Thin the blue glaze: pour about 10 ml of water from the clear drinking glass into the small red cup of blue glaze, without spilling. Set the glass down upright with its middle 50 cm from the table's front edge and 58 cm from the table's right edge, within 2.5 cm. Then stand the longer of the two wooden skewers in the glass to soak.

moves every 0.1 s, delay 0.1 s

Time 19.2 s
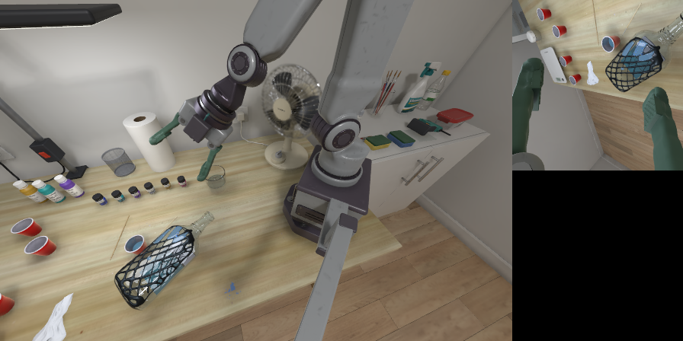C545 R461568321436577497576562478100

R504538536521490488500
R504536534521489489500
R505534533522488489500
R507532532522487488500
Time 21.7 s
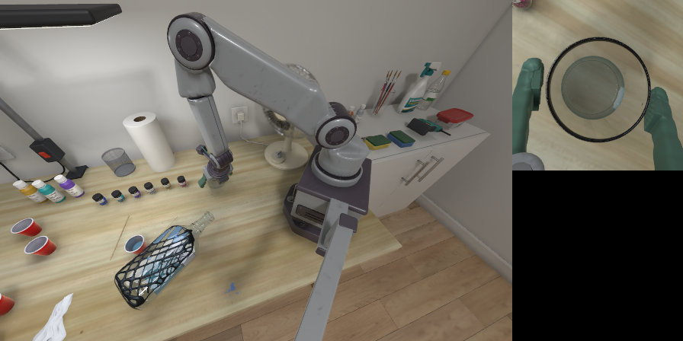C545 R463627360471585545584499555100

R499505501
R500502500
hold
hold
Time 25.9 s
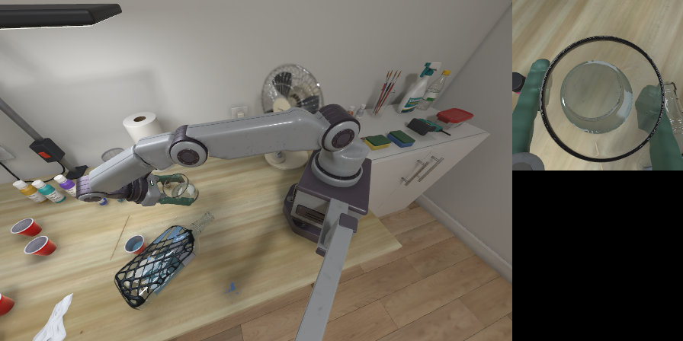C545 R444614337555567550552520417087

R499498495507517509500
R499498494507516509500
R498498494507516510500
R497499495507516510500
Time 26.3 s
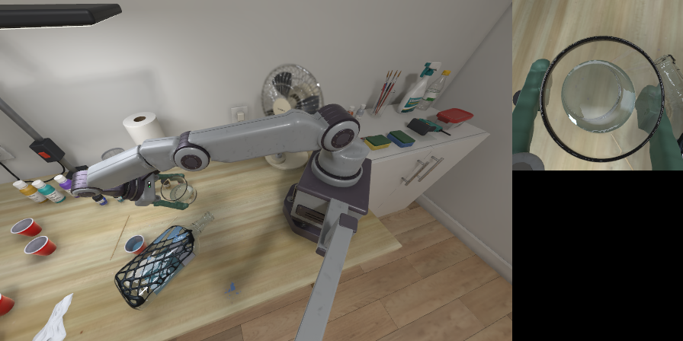C545 R444613334557570542523536410087

R497499495507516510500
R496499495508516510500
R494499495508515511500
R494499496508515511500
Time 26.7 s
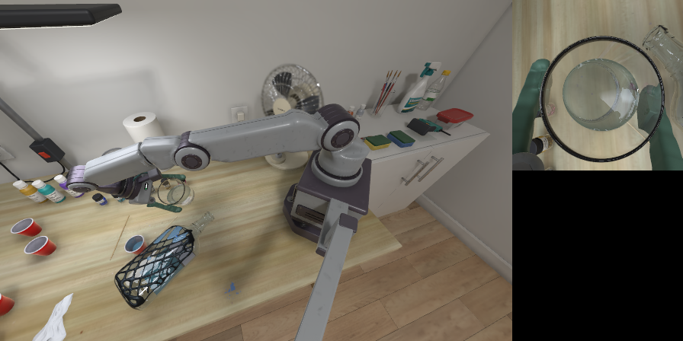C545 R442613332555574537494548412087

R492499496509514512500
R490500496509514513500
R489500496508513513500
R489500496508513513500
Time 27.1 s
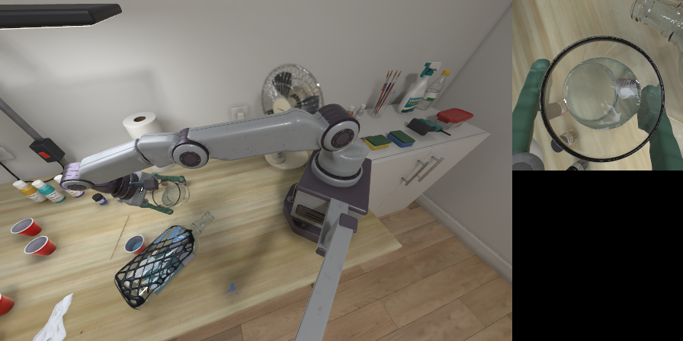C545 R438614330549579536467555423087

R489500495508513513500
R488500495507514514500
R488500495506514514500
R488500494506514514500
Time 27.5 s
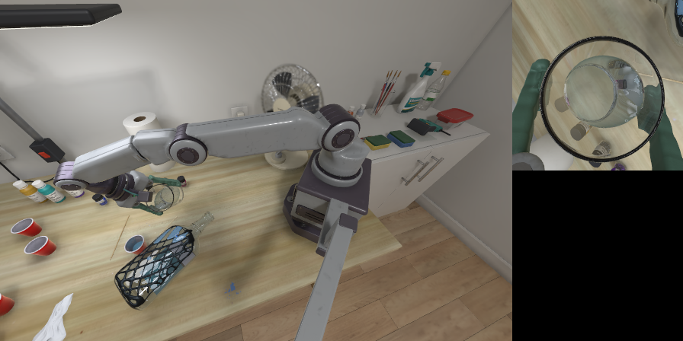C545 R434614329541584536445554437087

R488500494505514515500
R488500494505514515500
R487500493504514514500
R487500492503514514500
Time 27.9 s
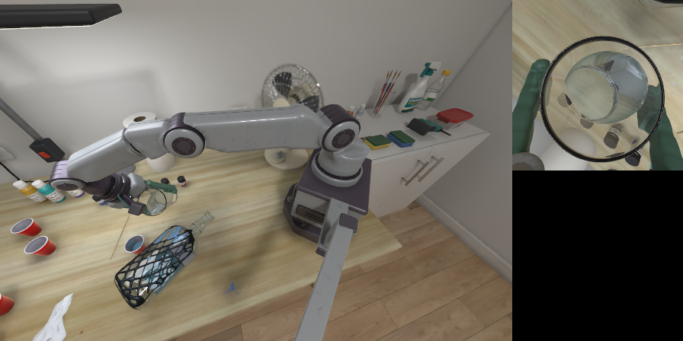C545 R428615326528589535420542457087

R488500492502514515500
R489500492501514515500
R489500493500514515500
R489499492500515514500
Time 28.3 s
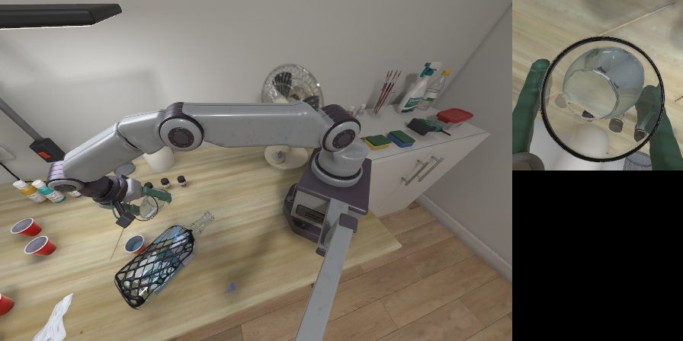C545 R423615322515594532406523477087

R489499491499515514500
R490499491498514514500
R491500491497514514500
R491500491496515514500
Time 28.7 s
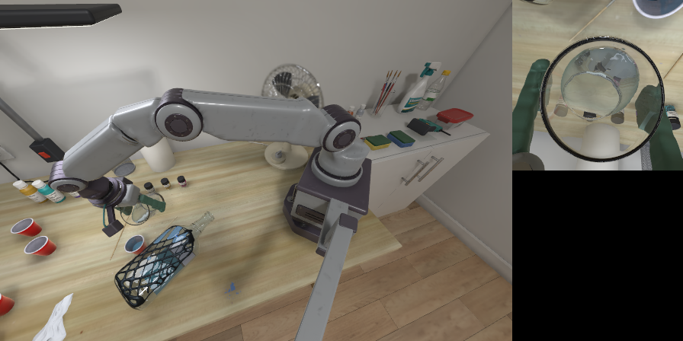C545 R419615319503596529400505495087

R491500491496515514500
R491501492496514514500
R491503492496513515500
R492506493496512514500
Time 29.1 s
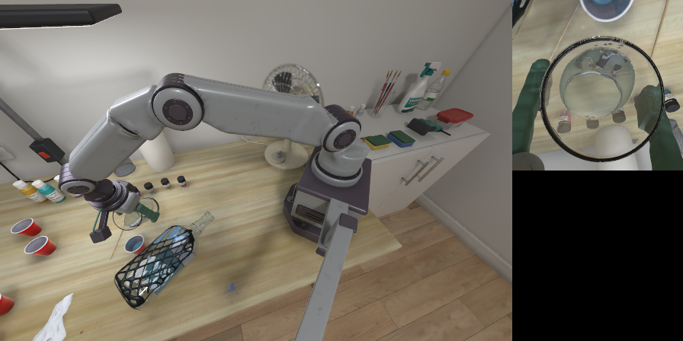C545 R415617315488596524403484517087

R494508494497510513500
R496510496499507510500
R498508498500504506500
R500505500500502503500
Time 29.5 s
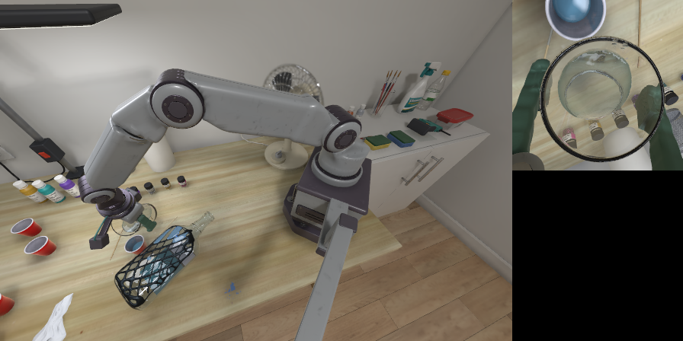C545 R413621313474594523410468530087

hold
hold
hold
hold
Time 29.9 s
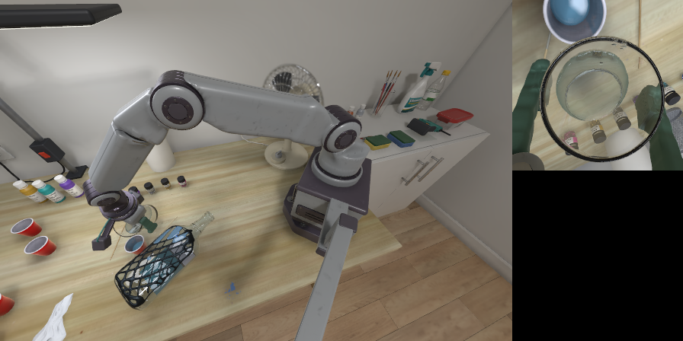C545 R413622313473593523411466531087

hold
hold
hold
hold
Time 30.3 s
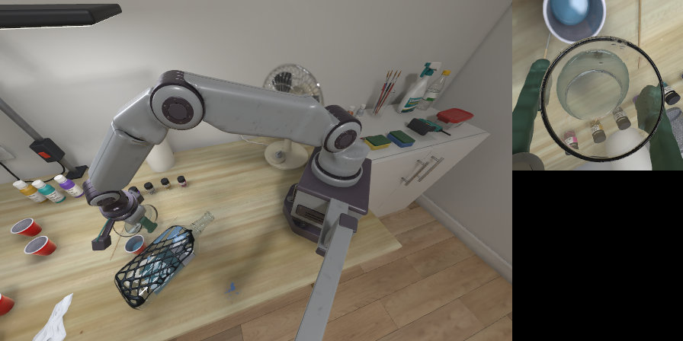C545 R413622313473593523411466531087

hold
hold
hold
R499500498504500500500
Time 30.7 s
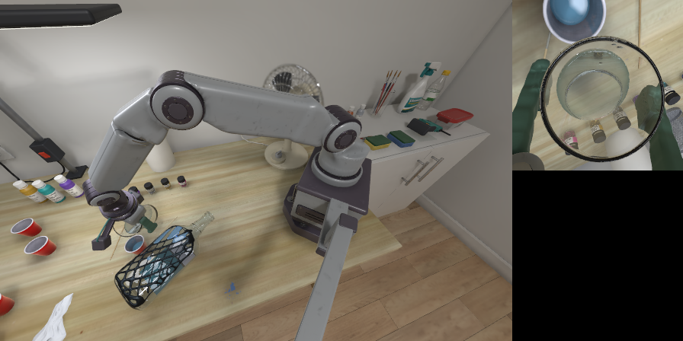C545 R413622313473593523411466531087

R498501498508500501500
R498500499513500501500
R499499500516500501500
R500499500519500501500
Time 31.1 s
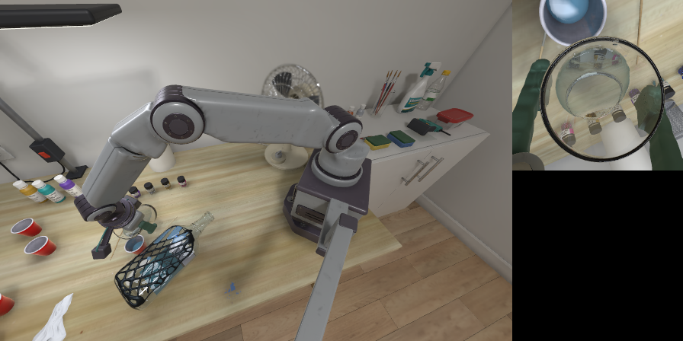C545 R412622313472588539411461525087

R501498499518500501500
R500498499511500501500
R500499500503500501500
R500500500493500500500
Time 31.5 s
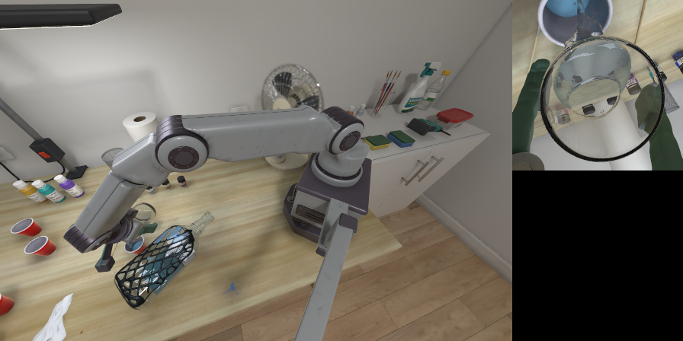C545 R412622313471579553412456518087

R500500500485500499500
R500499500481500499500
R500499499480500499500
R500497498481500499500
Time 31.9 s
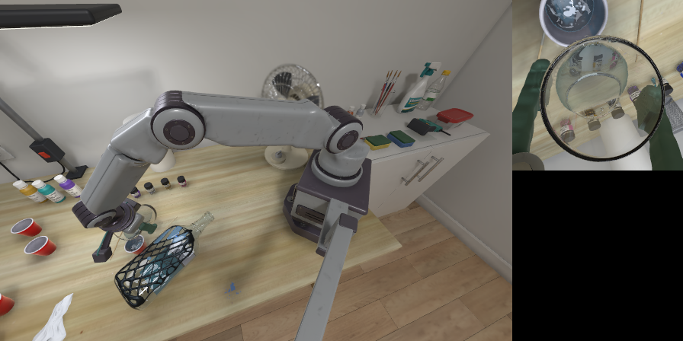C545 R412622313472591531412463529087

R500496498483500499500
R500497499489500499500
hold
hold
